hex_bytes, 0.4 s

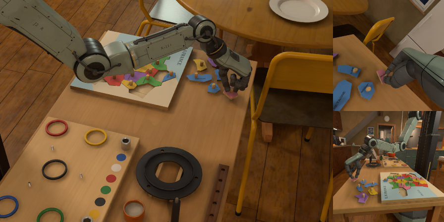R 258 975 1161, 0 100 0, 100 0 -7, 0, tips 19 42 148, 22 68 150, 8 52 85, -14 48 75. Base. Camera 1019, 3 68 73, 100 -4 0

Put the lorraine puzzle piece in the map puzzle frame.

8035C06B67CD80C384FFF8008008008008008008018017C680080F7D4800800800
